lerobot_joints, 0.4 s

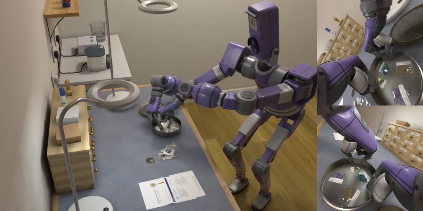R joints 70 36 1 92 57 -89 -3, 597 -302 17, -5 25 -97, 97 26 2, 0, tips 21 44 80, 17 47 124, 6 44 74, -10 40 66. L joints 123 -16 -86 56 49 -68 28, 624 -216 52, 23 26 -94, -74 68 0, 9, tips 15 -30 124, 16 -65 125, 6 -43 73, -10 -40 66. Torso joints 236. Camera 1547 762 1049, -56 -62 -54, -74 67 0
{"right_j1.pos": 69.8, "right_j2.pos": 35.9, "right_j3.pos": 1.2, "right_j4.pos": 92.2, "right_j5.pos": 56.6, "right_j6.pos": -89.2, "right_j7.pos": -3.5, "right_grip.pos": 0, "right_thumb_x.pos": 20.9, "right_thumb_y.pos": 44.1, "right_thumb_z.pos": 80.2, "right_index_x.pos": 17.4, "right_index_y.pos": 46.6, "right_index_z.pos": 124.1, "right_middle_x.pos": 6.2, "right_middle_y.pos": 43.6, "right_middle_z.pos": 74.3, "right_ring_x.pos": -10.1, "right_ring_y.pos": 40.0, "right_ring_z.pos": 66.2, "left_j1.pos": 123.4, "left_j2.pos": -15.9, "left_j3.pos": -86.1, "left_j4.pos": 55.7, "left_j5.pos": 48.8, "left_j6.pos": -68.4, "left_j7.pos": 28.3, "left_grip.pos": 9, "left_thumb_x.pos": 15.2, "left_thumb_y.pos": -30.3, "left_thumb_z.pos": 123.6, "left_index_x.pos": 15.7, "left_index_y.pos": -65.0, "left_index_z.pos": 124.8, "left_middle_x.pos": 6.1, "left_middle_y.pos": -43.3, "left_middle_z.pos": 73.4, "left_ring_x.pos": -9.9, "left_ring_y.pos": -40.5, "left_ring_z.pos": 65.7, "t1.pos": 236.1}

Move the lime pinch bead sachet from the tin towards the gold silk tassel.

{"right_j1.pos": 69.7, "right_j2.pos": 35.8, "right_j3.pos": 1.2, "right_j4.pos": 92.0, "right_j5.pos": 56.6, "right_j6.pos": -89.1, "right_j7.pos": -3.6, "right_grip.pos": 0, "right_thumb_x.pos": 20.9, "right_thumb_y.pos": 44.1, "right_thumb_z.pos": 79.8, "right_index_x.pos": 17.1, "right_index_y.pos": 47.5, "right_index_z.pos": 124.8, "right_middle_x.pos": 6.1, "right_middle_y.pos": 43.4, "right_middle_z.pos": 76.0, "right_ring_x.pos": -10.1, "right_ring_y.pos": 40.0, "right_ring_z.pos": 66.1, "left_j1.pos": 122.6, "left_j2.pos": -21.1, "left_j3.pos": -86.1, "left_j4.pos": 47.3, "left_j5.pos": 46.7, "left_j6.pos": -71.1, "left_j7.pos": 34.9, "left_grip.pos": 14, "left_thumb_x.pos": 15.5, "left_thumb_y.pos": -27.4, "left_thumb_z.pos": 124.2, "left_index_x.pos": 14.9, "left_index_y.pos": -67.7, "left_index_z.pos": 125.6, "left_middle_x.pos": 6.2, "left_middle_y.pos": -43.4, "left_middle_z.pos": 74.0, "left_ring_x.pos": -9.9, "left_ring_y.pos": -40.5, "left_ring_z.pos": 66.2, "t1.pos": 236.0}
